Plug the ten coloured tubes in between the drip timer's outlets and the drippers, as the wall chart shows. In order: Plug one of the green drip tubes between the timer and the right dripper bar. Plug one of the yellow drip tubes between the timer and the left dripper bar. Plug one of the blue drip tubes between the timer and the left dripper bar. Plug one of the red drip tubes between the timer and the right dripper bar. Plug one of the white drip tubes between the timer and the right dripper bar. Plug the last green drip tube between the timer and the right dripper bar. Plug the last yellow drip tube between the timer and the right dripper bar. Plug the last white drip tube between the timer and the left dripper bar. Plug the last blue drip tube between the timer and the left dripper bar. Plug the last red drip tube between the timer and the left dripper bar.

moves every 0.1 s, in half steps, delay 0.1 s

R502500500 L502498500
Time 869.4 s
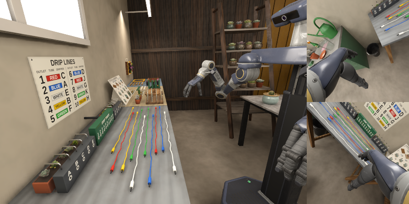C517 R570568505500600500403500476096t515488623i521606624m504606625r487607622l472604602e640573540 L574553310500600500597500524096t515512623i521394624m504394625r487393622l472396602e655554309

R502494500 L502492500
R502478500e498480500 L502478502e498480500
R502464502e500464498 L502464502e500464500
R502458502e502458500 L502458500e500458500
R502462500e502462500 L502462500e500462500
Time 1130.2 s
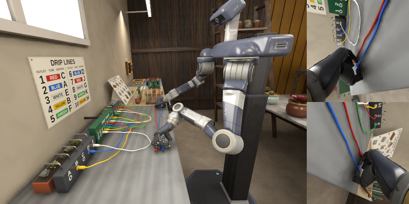C517 R511613569502575566400499505009t517530606i518564607m507544574r490540566l479539559e599556578 L506613408502576435600502505008t517470606i518436607m507457574r490460566l479461559e570583376

hold
Lt501496500
Rt501503500i501495500 Li501505500
Lt501498500
Ri501495500 Li501505500
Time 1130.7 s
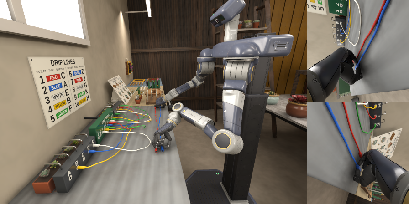C517 R511613569502576566400499504004t517534607i518562608m507544574r490540566l479539559e599556578 L506613408502576435600502505004t517466606i518438608m507457574r490460566l479461559e570583376

Rt501502500i501495500 Lt501498500i501505500
Rt501499499i500498499 Lt501499500
Rt501504497i501494497m500500498r500500498l500500498 Lt501500499i501503499
Rt502508495i502491495m500500497r500500497l501500497 Lt501495497i501507497m500500498r500500498l500499498
Rt502509496i502490496m500500497r500500497 Lt501491495i502511494m500500497r500500497l501500497
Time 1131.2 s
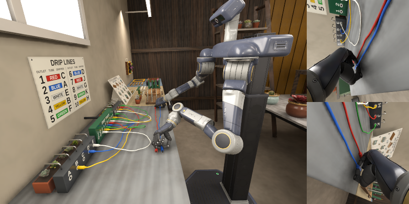C517 R511613569502576566400499504002t517535605i518560607m507544574r490540565l479539559e599556578 L506613408502576435600502506002t517465606i518439608m507457574r490460566l479461559e570583376

Rt502509496m500500497r500500497l501501497 Lt501490495i502511494m500500497r500500497l501499497
Rm500500497r500500497 Lm500500497r500500497l501499498
Ri502489496m500500497l500500498 Li502511495m500500497r500500497l500500498
Rm500500497r500501497l500500498 Lm500500497r500500497l500500498
Lm500500497r500500497l500500498
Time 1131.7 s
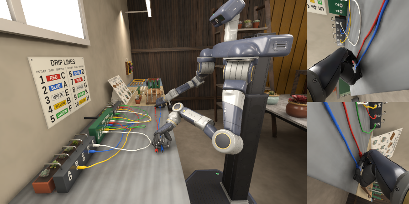C517 R511613569502576566400499504001t517536605i519560607m507544568r490540560l479540555e599556578 L506613408502576435600502505001t517464605i518440607m507457569r490460561l479460555e570583376

R506506496t501510495i501489495m500500497r500501497l500501498 L504506496
R506500496 L504500498m500500497r500499498l500499498
R504492496m500500497r500501498l500501498 L504494498
R504482496 L504484498
R502474496t501509495i502491495m500501498r500501499l500501499 L504476500t501491495i502510495m500499498r499499498l500499499
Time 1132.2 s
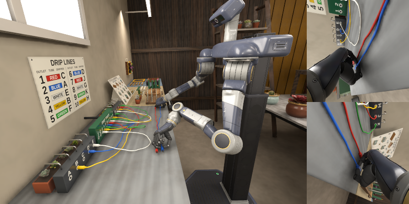C517 R511613568503576565400500504001t517535606i518559607m507544564r490541557l478541552e599555578 L506613408503576435600501506001t517464606i518440608m507457565r490459558l478459552e570583376

R502472496t501505497i501494497r499501499 L502474502t501495497i501507497
R502476496t501504498i501495498 L502476500t501496498i501506497m500499499r500499499l500499499
R502486498r500501500 L502486500r500498499
Rr500501500
hold
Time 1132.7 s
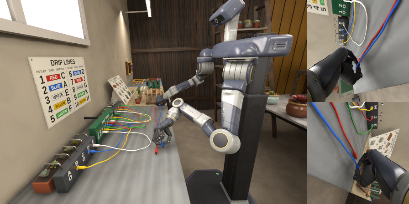C517 R511607568503576565400500504002t518535606i518559608m507545562r490542556l478542551e599554579 L507607409504576435600500506001t518465606i518441608m507455563r490458556l478458551e568583376

hold
hold
hold
R502500500
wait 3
B504500500
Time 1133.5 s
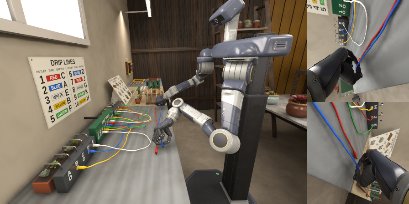C517 R511607568503576565400500504002t518535606i518559608m507545562r490543556l478542551e599554579 L507607409504576435600500506002t518465606i518441608m507455563r490457556l478458551e568583377

B516500500
B530500500
B541501500
B546501500
B545500500
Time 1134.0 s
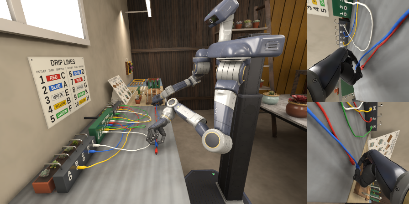C517 R501607568502576565400499504002t518535606i518559608m507545562r490543556l478542551e588554579 L496607409503576435600501506002t518465606i518441608m507455563r490457556l478458551e557583377

B538500500
B525500500
B510500500
hold
hold
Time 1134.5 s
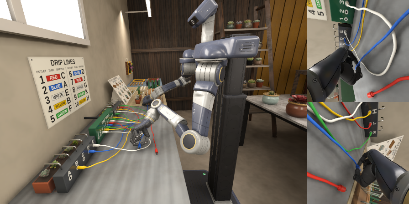C517 R482608568503576565400500504002t518535606i518559608m507545562r490543556l478542551e571553580 L477608409504576435600500506002t518465606i518441608m507455563r490457556l478458551e540583377

hold
hold
hold
hold
hold
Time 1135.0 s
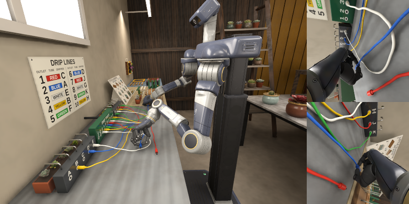C517 R483608568503576565400500504002t518535606i518559608m507545562r490543556l478542551e571554579 L478607409504576435600500506002t518465606i518441608m507455563r490457556l478458551e540583377

hold
hold
R494486478500496498500t500505498i501494497m500500501 L496488492500504498500t500494497i501506497
R483470456502492496500t500508496i502492495 L488476484500508496500t501491495i502509495
R475462435504484494500t500509496i502491495 L482468476500516490500
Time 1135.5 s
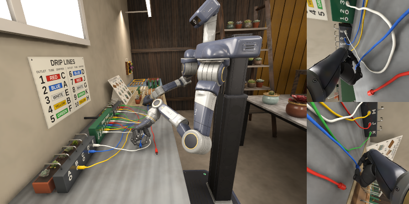C517 R483606567502576565400500503002t518535606i518559608m507545562r490543556l478542551e570554580 L478606409503575434600500505002t518465606i518441608m507455563r490457556l478458551e540583376

R470460419504476490500 L477466470500524486500t501490495
R468464413506472488500t501509496i501490495 L473468467500528484500
R468470413506472486500m500500499e408492488 L471470467498532484500t501488494i502511494
R468478413508470486500e408490484 L471474467498532484500t501486492i502513492
R470484413508470488500e411494476 L471480465496532486500t501484491i502515491
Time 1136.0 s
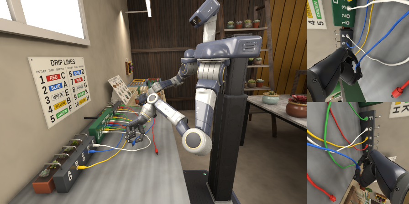C517 R474597546495573568402511482002t517535606i519558608m507545563r490543556l478542551e549553578 L471598401498574433598487482001t518465606i519441608m507455563r490457556l478458551e538576367

R472488415506470490500e419494472 L471486463496532488500t502482489i503517489
R474490415506468490500 L473488461496534488500t503481488i504519488
R474492415508466490500 L473490459496534490500t503480487i503520487
R474492415508466492500t501511495i502489494 L475492460496534492500
R476494414506466494500t501513493i502487492 L475494460496534494500
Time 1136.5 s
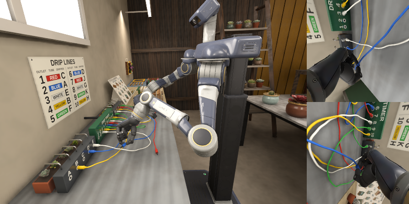C517 R465594522482569570414523455002t517535606i519558608m507545562r490543556l478542551e527551570 L462594391486572432585474454001t517464606i518441608m507455563r490457556l478458551e540568356

R476496416506466494500t502515492i503486491e441484459 L475494460496536496500
R476496416506466494500t503516491i501484489e443482457 L475496458498536500500
R478496414504466496500t504517490i499483487e451486455 L477496458500536502500
R478496416504466496500t505520487i504480485e457488457 L477496460504536504500
R478496418502466498500e461486457 L477498460506536504500
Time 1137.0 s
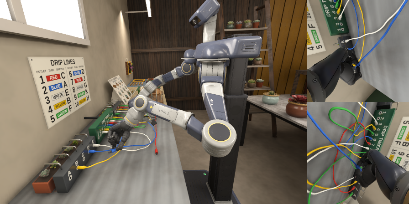C517 R458593498464566566434532432001t515535606i518558608m507545562r490543556l478542551e511548558 L454593380466571438564470430001t516464606i519441609m507455563r490457556l478458551e548560347

R478498418500466498500t505520487 L477498458506534506500t505481488i503520485
R478498418500466498500 L477498460508534506500
R478498418498466498500 L477500460510534506500
R478498416498468498500 L477500458512534506500t505483489i503519486
R478498416496468498500e475490454 L475500460514534506500t506481488i504520485
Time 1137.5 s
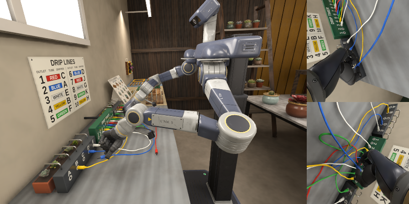C517 R450592475447566552460534415001t516535606i519558608m507545562r490543556l478542551e502545546 L446593369446573458539478411000t515463605i519441609m507455563r490457556l478458551e554552341

R476500416496468498500e475484454 L473500461516532506500
R474502415496470498500e477488450 L471506463516532504500t505482489i504519486
R472504413494470498500e481494446 L469510467516532504500t503486492i503515490m500499499l500500499
R470506411494470498500e483494440 L468520477516532504500t501490494i502510494r500499499
R466512417496474498500e485494436 L468530487514528504500i501509495r500500499
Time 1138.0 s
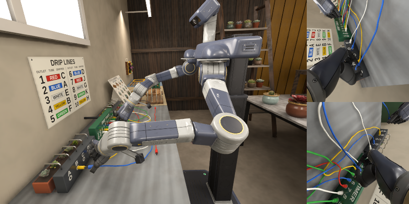C517 R443593450436569533486533406001t516535606i519558608m507545562r490543556l478542551e495542532 L438595359434574487511493401001t519465607i519442608m507455563r490457556l478458551e548553343

R461532441496484498500e493506442 L468536497508516502500
R455548469 L472536501l501500501
R460548491 L478528502
R470536501 L484518502
R486520504 L492508502
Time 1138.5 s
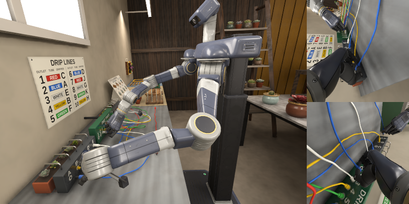C517 R431602435433571524499531405001t516535606i519558608m507545562r490543556l478542551e494543518 L429604357433574502498500400002t519465607i518442608m507454562r490457555l478458550e533554349

Rt504519489i503482487
Rt504514492i503486490r500501499
Rt503510495i501490493m500501499l500501499
Rt503509496
Rt501510495i502491494
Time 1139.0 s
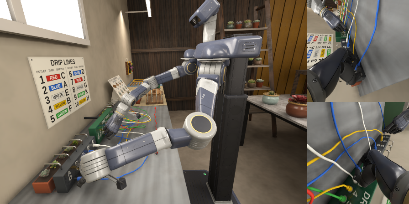C517 R429605435433570524499531405002t518535607i518558608m507545562r490544555l478542550e494545516 L428605357433574501498500400002t519465607i518442608m507454562r490457555l478458551e531554350

Rm500500501l501499501
hold
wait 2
R502496504 L502496504
hold
hold
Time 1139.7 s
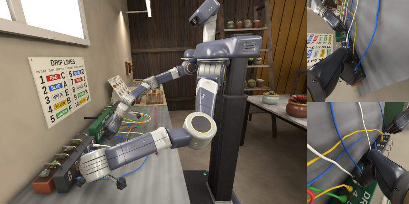C517 R429605435433570524499531405002t519534607i518558607m507546562r490544555l478542551e494545517 L428605358433574501498500400002t519465607i518442608m507454562r490457555l478458551e532554350

L504496502
Lt499490494m500501501r500500501
L502498502
hold
hold
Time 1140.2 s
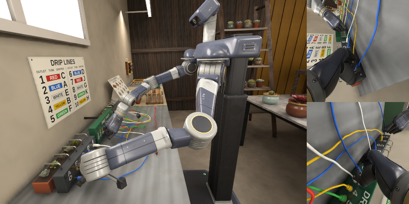C517 R429605435433570524499531405002t519534607i518558607m507546562r490544555l478542551e494545517 L428605358433574501498500400001t519465607i518442608m507455563r490457556l478458551e532554350

R492504500502500488500 L496496502500508492500
R484506498502500476500 L488496502500514484500
R484504498500500482500t499511494i502491495r500499500 L484496504t500489494i502510494
R488502500 L488496504500502496500t500490494i502509495
R492496502 L494496502
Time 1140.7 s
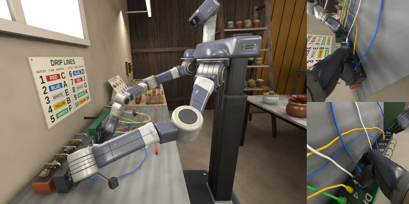C517 R426607435442578524502531405002t519535607i519558607m507546562r490543555l478542551e493543512 L425605358438579505492501400001t518465606i518441608m507455563r490457556l478458551e523550353

R496494502498500500500 L494496502
R496496502t500510495i501491495 L492496502
R494498502 L488496502
R494496502 L488496504t501488494i502511494
R492494502t500513493i502489494 L488496504t501486492i502513492
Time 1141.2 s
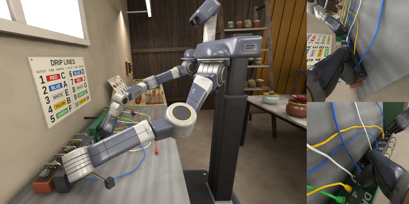C517 R424606435442578524502531405002t518534607i518558608m507546562r490543556l478542551e493543510 L423605358439579505492501400001t518465606i519441608m507455563r490457556l478458551e518548355

R488494504t500515491i503488492 L492498504t501484491i502515491
R486496506t500517490i503486491 Lt501482489i502517489
R488496506t500519489i504484490 Lt501480488i502518488
Rt500521487i504483488 Lt502479487i503519487
Rt500521486i504482487
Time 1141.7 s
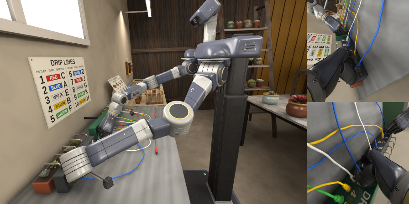C517 R423605435442578523503531405002t520535607i518558607m507546562r490543555l479542551e493543509 L422605358439579505492501400001t518465606i519441608m507455563r490457556l478458551e516547356

hold
Rt499517490i503485491 Lt502484490i503515491
R498498504t500506497i501495497 L498498502t500494497i501506497
R502498502t500499500i500501500 L500498500t500501500i500499500
Rt500498500i499502500 Lt499502500i500498500
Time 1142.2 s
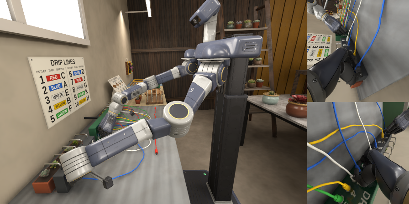C517 R423605435441577523503531405002t520535607i519558607m507546562r490543556l479542551e493543510 L422605358439579505492501400001t519465606i518442608m507455563r490457556l478458551e516547356

R502498502t500496500i499504500 L502498500t499504501i500496500
R506498504500500502500t500496500i499504500 L508500502500498502500t500505501i500496500
R510498504500502506500e498494510 L514500502500496504500t500503500
R520500504500502514500t500499500i500502500m500500501r500500501 L520500504500492508500i500498500m500501505r500500503l500501501e547522475
R526498503500502518500t499500500m500499505r500498503l501498502 L524500506500490512500m500501506r500502506l501502505e559528475
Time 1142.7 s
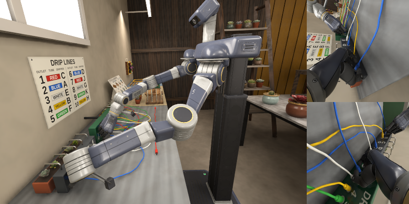C517 R424606435440576524502531405009t520530607i518562607m507546562r490543556l478542551e493543511 L422605358438578505493500400008t518470607i518437608m507455563r490457556l478458551e519549354

R520500504500500512500i500501500m500498507r500498506l501498505 L520498508500494508500i499499500m500500507r500501504l500502504
Rt499500499m500498507r500499504l500499504 L508496506500498504500m500500506r500502505l500502506
R502500504t499500499m500500506r500500502l500499503 Lm500500505r500501504l500501504
Rt499500500m500500504r500500502 Lr500502503l501500503
Rl500500502 Lr500500502l501500502
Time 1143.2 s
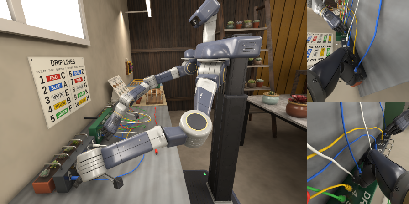C517 R427605435433571524499531405009t518530606i518564607m507544572r490541561l479539556e493543515 L425605358433574501498500400009t518470607i518435608m507456573r490459564l478461558e529553351

Rm500500502r500500502l500500502 Lr500500502
Rr500500502
Rr500500502l501500502
Rt499504500i500496501r500499503 Lt500496500i501504500
R504500500t499505500 L504498500t500495500i501505500
R506500498500502502500t500504500i501495500l500500501 L504498500498500500500i501505500
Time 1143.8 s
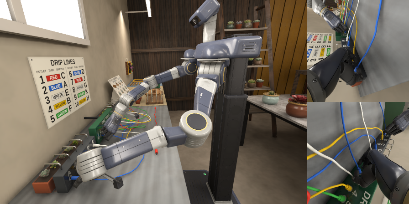C517 R427605435433571524499531405008t518531607i518563608m507544574r490541565l479539559e493543515 L425605358433574501498500400008t518469607i518436608m507456574r490460566l479461560e529553351

R506500498i501494500 Li500505500
Rt501501500i501494500 Li500505500
R502496504t500502500i500495500 L502494502t499499500i500505500
R500494504t500503500i501495499 L502492502t500498500i501505500
R496494504t500503500i501495499 L498492502t500497500i501505500
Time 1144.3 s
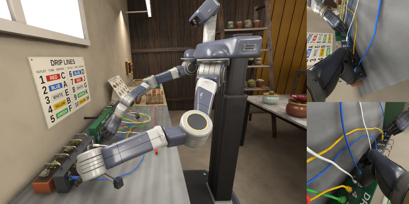C517 R428605435433570525498531405000t518535607i519555609m507544574r490540566l479539560e493543515 L425605358433574501498500400000t518465607i519444608m507456574r490460566l479461560e529553350

R490496504t500502498i501495498m500500499r500500499l500500499 L492496502t500499498i500503498
R486496506t500508495i501491495m500500497r500500497l500500498 L488496502t500493496i501507496m500500498r500500498l500500498
R482498506t501513492i502487491l501500497 L486498502t501488493i502512492m500500497r500500497
R482498506m500500497r500500497 L484496502t501487494m500500497l501500497
R478498508m500500497r500500497l501501497 L480496502m500500497r500500497
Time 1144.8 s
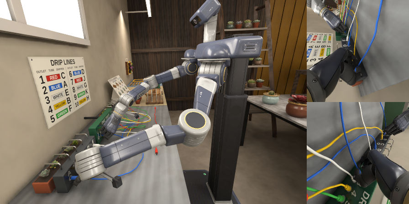C517 R426605435433570524498531405000t518535607i519554609m507544572r490540564l479539558e493543514 L425604358433575501498500400000t518465606i519446608m507456572r490460564l479461558e527552351

R476498508m500500497r500500497 L478498502m500500497r500500497l501499497
R474498510m500500497r500500497l500500498 L476498502m500500497r500500497
R474500510m500500497r500500497l500500498 L476498502
R476500508 Lm500500497r500500497l500500498
R490500506m500500497r500501498l500501498 L488500502
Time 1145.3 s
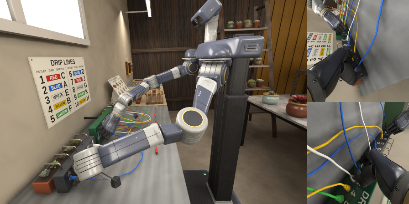C517 R425605435433570524498531405000t520535607i520553608m507544567r491540560l479540554e493543513 L424604358433575501498500400000t520464606i521446608m507456567r491460560l479460555e525551352

R498500506 L500500502m500500497r499499497l500500498
R500500504 L502500502
Rm500501498r499501499l500501499
Lm500499499r500499499l500499499
R498500506500500500500
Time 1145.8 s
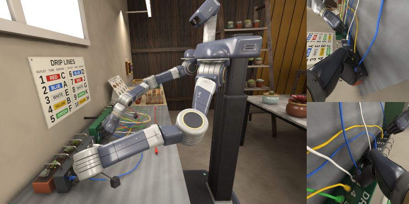C517 R425605435433570524498531405000t520535607i520553608m507544564r491541558l479541552e493543513 L423605358433574501498500400000t520464606i521446608m507456564r490459557l479460552e526552352

Rr500501499
Li501513492r500498499l500499499
hold
R500498504t499509495i501493495m500499502r500500501l500500501
R502498500t498501499i500503498m500499506r500499504l501498505
Rt498496500i499510499m500498508r500498508l500498504
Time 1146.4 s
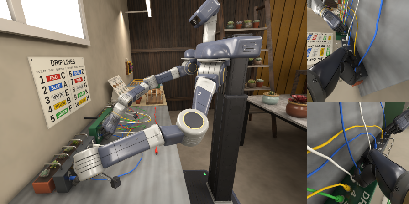C517 R425605435433570524498531405000t520535607i519554608m507544564r490542557l478541552e493543513 L423605358433574501498500400000t518464607i519445609m507455563r490457556l478458551e526552352

Rt498494501i498511500m499499508l500498506
R504498500t498494501m499500506
R506500502t499497500i499503501r500500502l501500503
R510500506t500500499r500500502
R512500506i500499500
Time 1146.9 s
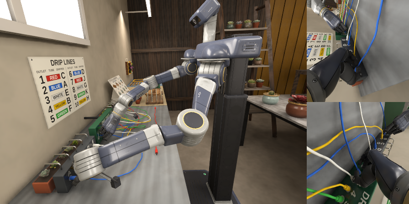C517 R425605435433570524498531405010t517529607i517565608m506543574r490540565l478539559e493543513 L423605358433574501498500400000t518464607i519445609m507455563r490457556l478458551e526552352

hold
R504502504
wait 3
Lt501489494i503511493r500500501l500500501
Lt500496497i501503496m500501504r500501502l500500503
Lt500503500i500494499m500502507r500502505l501502506
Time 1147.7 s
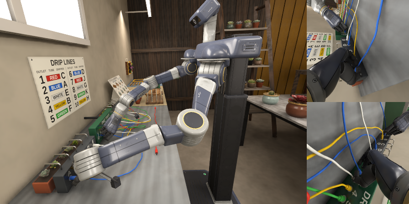C517 R427605435433570524498531405009t518530606i517565608m506543574r490540566l479539559e493544515 L423605358433574501498500400000t518464607i519445609m507455563r490457556l478458551e526552352

Lt500506501i499491499m499501509r500502508l501502507
Lt499508502i499491500
Lt499505501m500500502r500501505l500501503
Lt500501499i500499500m500500502r500500502
Lr500500501
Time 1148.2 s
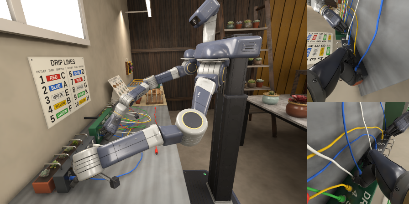C517 R427605435433570524498531405009t518530606i517565608m506543574r490540566l479539559e493544515 L423605358433574501498500400010t518471607i518435607m506457573r490459565l479461559e526552352

hold
hold
R508488502 L506492502
R518470502e496484512 L512482502
R530456513500502500500e495480526 L520468504500498500500
R543452531498504500500e499484546 L528456503498494500500
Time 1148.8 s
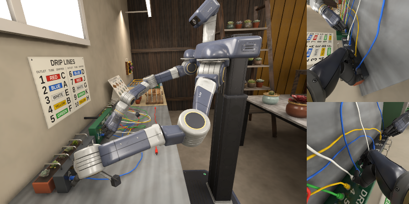C517 R429601435433570524498531405009t518530606i517564608m506543574r490540566l479539559e493542516 L424602358433574501498500400009t518470606i518436607m506457574r490460566l478461559e527552351

R549460553498510502500e505492562 L536456509496488500500
R548474575498520504500e513504570 L544466521494480500500e567500471
R546486587496526504500e521514572 L549480531492474498500
R544492591496530504500e527518569 L549486535492470498500
R544494591496532504500e531520565 L549488539492468498500
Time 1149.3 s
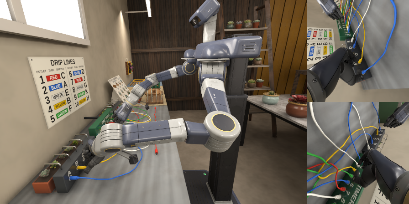C517 R441593453435569532482528406009t518530606i518564608m506543574r490540566l479539559e496542534 L435594362435575485516494401009t518470606i518436607m506457574r490460566l478461559e544552343

R542496589494532504500 L549490539494468498500
R542496589494534504500 L549494539494468498500
R540496589496534504500 L547496539494466496500
R540498587496534504500e541518547 L545496541496466496500
R540500585496534504500 L545496539496464496500
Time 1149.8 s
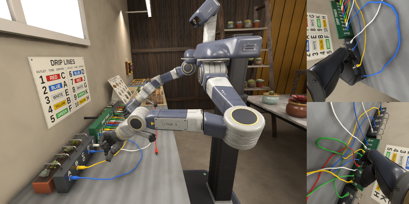C517 R452592475444569545456522413009t518530606i518564608m506543574r490540566l479539559e507548551 L447593370444574463542487410009t518470606i518436607m506457574r490460566l478461559e557547339

R540500585496534504500 L545498537496464498500
R540500585496536504500 L543496533498464498500
R540498583496536504500e549516537 L543496533500464498500
R540500583496534504500e551510537 L543498533500464500500
R538502583496534506500e557510537 L543500533500464500500
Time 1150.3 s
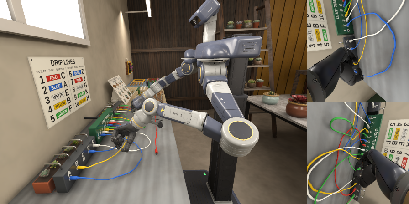C517 R464592501459570559428515432009t518530606i518564608m506543574r490540566l479539559e520553563 L461592380463574445571485431009t518470606i518436607m506457574r490460566l478461559e559558345

R540502583494534506500e563512531 L545500535500464502500
R540500583494534504500e565508533 L545500535500464504500
R540500585496534504500e565504531 L545500535502464504500
R542502585496534504500e569500529 L547502537502464504500
R542504585494534504500e575496527 L547504537502464506500
